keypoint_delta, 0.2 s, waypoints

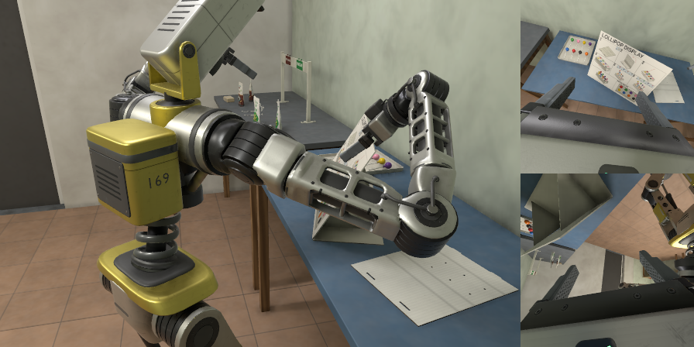R 217 297 938, -47 67 57, -58 26 -78, 110. L -41 174 1261, 76 61 21, 23 4 -97, 110. Base. Camera 610, -1 36 93, 100 2 0

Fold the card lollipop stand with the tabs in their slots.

R500500500 L500500500 B500500523
